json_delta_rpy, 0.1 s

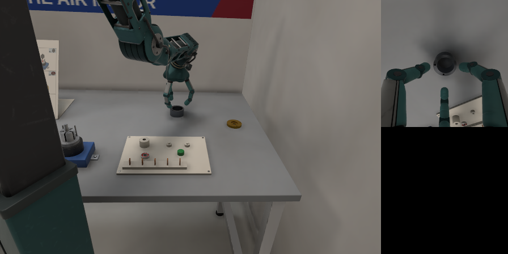R 549 99 63, -1 0 -100, -52 -86 0, 67, tips 0 -42 153, 37 21 153, -36 21 153. Base. Camera -257 -414 485, 77 42 -49, 50 -87 4

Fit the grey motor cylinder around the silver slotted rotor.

{"arm": {"position": {"x": 2.2, "y": -0.3, "z": -2.9}, "rotation": {"roll": 0.1, "pitch": 0.0, "yaw": -3.4}, "grip": 0.45}}
